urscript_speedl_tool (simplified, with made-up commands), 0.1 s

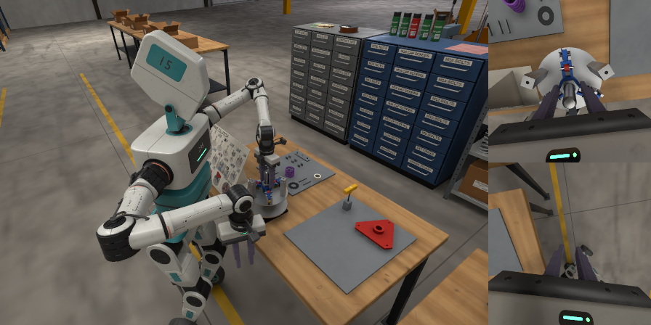R -35 761 577, 0 100 0, -96 0 -27, 30. L 69 834 1070, 1 100 0, 56 -1 -83, 54. Base. Camera 1789, -3 56 83, 100 5 0

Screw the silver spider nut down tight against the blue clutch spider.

right: speedl(in_tool([0.000, 0.000, 0.000, 0.00, 0.00, 0.00]), a=5)
right: rq_move(195)
left: speedl(in_tool([0.000, 0.000, 0.000, 0.00, 0.00, -1.82]), a=5)
left: rq_move(197)
set_base([0.000, 0.000, 0.00])
